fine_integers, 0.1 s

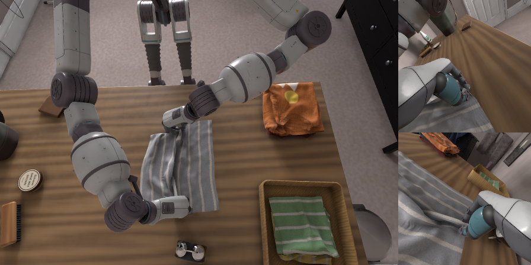R 860 112 802, 0 1 -100, -6 100 1, 0, tips 21 40 155, 30 59 154, 6 60 155. L 537 96 801, -1 0 -100, -10 99 0, 1, tips 22 -45 153, 30 -73 154, 5 -61 155. Base. Camera 938 231 1641, -41 -5 -91, 1 100 -6
86043,11174,80177,877,-31368,-219,0,2092,3972,15466,2958,5883,15359,592,6038,15464,53725,9620,80106,1623,-31308,71,116,2184,-4541,15337,2979,-7305,15434,541,-6090,15509,0,0,0

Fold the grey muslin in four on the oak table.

86107,11372,79765,870,-31358,-333,0,2290,6073,14818,2908,5084,15009,642,5537,15213,53775,9704,79766,1621,-31277,39,0,2179,-4966,15327,2978,-7391,15433,553,-5982,15476,13,-5,-2
